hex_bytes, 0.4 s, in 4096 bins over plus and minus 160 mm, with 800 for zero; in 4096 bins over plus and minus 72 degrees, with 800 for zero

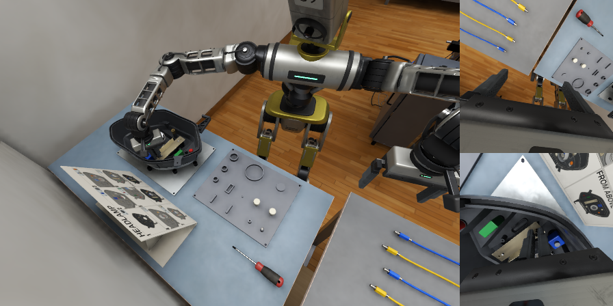R -357 724 501, 0 100 1, -90 0 -44, 8. L 339 470 206, 0 100 0, -95 0 32, 110. Base. Camera 836, -5 82 57, 100 7 0

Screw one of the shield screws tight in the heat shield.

7FF80187C800800800FEE800800800800800800000800800800
